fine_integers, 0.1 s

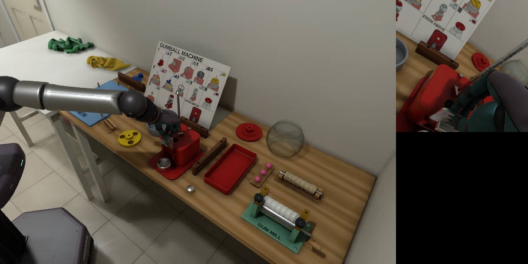R 742 -15 163, 2 2 -100, 82 57 3, 0, tips 15 38 124, 24 52 125, 6 54 125, -10 43 56, -22 42 51. Base. Camera 730 -745 823, 12 73 -67, 99 -17 0
74245,-1506,16283,14541,27787,436,0,1533,3848,12401,2423,5203,12543,598,5368,12458,-981,4258,5584,-2198,4154,5106,0,0,0

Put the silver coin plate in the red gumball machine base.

74269,-1447,15710,14487,27699,606,0,1739,5248,11899,2210,4416,12260,555,4772,12171,-994,4236,5594,-2146,4112,5194,20,7,0
